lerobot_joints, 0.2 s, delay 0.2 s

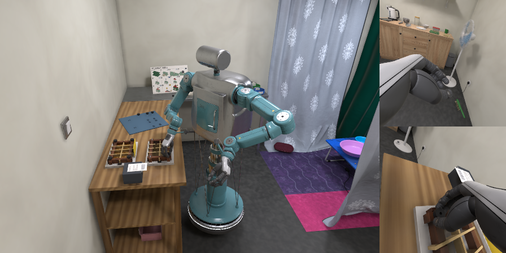R joints 23 28 -55 120 3 -82 51, 388 -89 64, 0 1 -100, 98 18 0, 17, tips 13 30 124, 25 62 125, 6 62 125. L joints 83 81 -109 122 0 -62 172, 505 423 222, 78 -25 -57, -31 -95 0, 13, tips 15 -33 124, 21 -61 125, 4 -61 125. Torso joints 368. Base. Camera 1194 1092 1020, -57 -68 -47, -76 65 -1
{"right_j1.pos": 22.8, "right_j2.pos": 28.0, "right_j3.pos": -55.0, "right_j4.pos": 120.4, "right_j5.pos": 3.0, "right_j6.pos": -81.8, "right_j7.pos": 51.3, "right_grip.pos": 18, "right_thumb_x.pos": 13.5, "right_thumb_y.pos": 30.2, "right_thumb_z.pos": 124.1, "right_index_x.pos": 24.6, "right_index_y.pos": 61.7, "right_index_z.pos": 125.3, "right_middle_x.pos": 6.0, "right_middle_y.pos": 62.4, "right_middle_z.pos": 125.1, "left_j1.pos": 83.5, "left_j2.pos": 81.3, "left_j3.pos": -109.4, "left_j4.pos": 122.3, "left_j5.pos": 0.3, "left_j6.pos": -62.2, "left_j7.pos": 172.2, "left_grip.pos": 14, "left_thumb_x.pos": 14.9, "left_thumb_y.pos": -32.9, "left_thumb_z.pos": 123.9, "left_index_x.pos": 21.2, "left_index_y.pos": -61.1, "left_index_z.pos": 125.1, "left_middle_x.pos": 4.2, "left_middle_y.pos": -61.0, "left_middle_z.pos": 125.1, "t1.pos": 368.4, "forward.pos": 0.0, "left.pos": 0.0, "turn_left.pos": 0.0}

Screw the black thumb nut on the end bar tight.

{"right_j1.pos": 18.9, "right_j2.pos": 13.8, "right_j3.pos": -52.8, "right_j4.pos": 114.9, "right_j5.pos": -16.2, "right_j6.pos": -101.5, "right_j7.pos": 69.8, "right_grip.pos": 2, "right_thumb_x.pos": 18.4, "right_thumb_y.pos": 52.1, "right_thumb_z.pos": 117.1, "right_index_x.pos": 22.3, "right_index_y.pos": 50.7, "right_index_z.pos": 121.6, "right_middle_x.pos": 5.7, "right_middle_y.pos": 52.3, "right_middle_z.pos": 121.0, "left_j1.pos": 83.5, "left_j2.pos": 81.3, "left_j3.pos": -109.4, "left_j4.pos": 122.3, "left_j5.pos": 0.2, "left_j6.pos": -62.2, "left_j7.pos": 172.2, "left_grip.pos": 13, "left_thumb_x.pos": 15.0, "left_thumb_y.pos": -32.7, "left_thumb_z.pos": 124.0, "left_index_x.pos": 21.2, "left_index_y.pos": -60.8, "left_index_z.pos": 125.1, "left_middle_x.pos": 4.2, "left_middle_y.pos": -60.4, "left_middle_z.pos": 125.2, "t1.pos": 368.5, "forward.pos": 0.0, "left.pos": 0.0, "turn_left.pos": 0.0}
